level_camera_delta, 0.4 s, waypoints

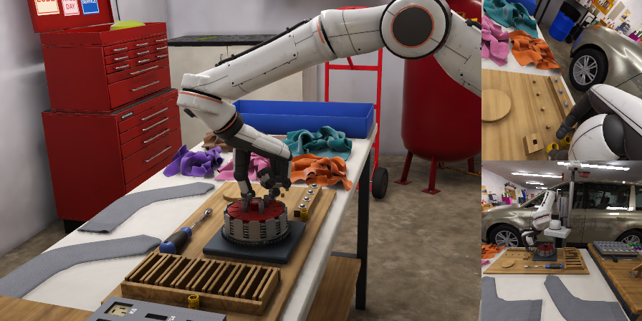R 30 448 1114, 1 100 0, 90 -1 45, 8, tips 21 45 177, 22 87 178, 9 62 105, -14 57 93, -30 56 84. Base. Camera 506, -1 30 95, 100 4 0

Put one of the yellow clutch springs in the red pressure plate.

R499517499500500500501t500500500i500501500m500500500r500500500l500500500
